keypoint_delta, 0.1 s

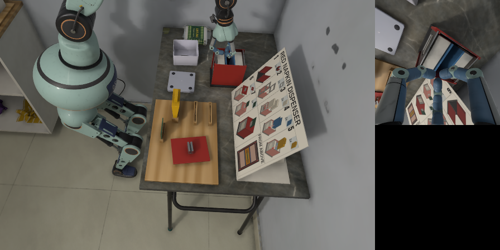R 188 740 878, 16 99 0, 99 -16 -2, 10, tips 0 -13 133, 11 7 133, -11 7 133. Base. Camera 901, 4 82 57, 100 -4 0

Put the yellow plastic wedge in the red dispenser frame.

R438485459535497494541485494t500500500i500500500m500500500 B500500500
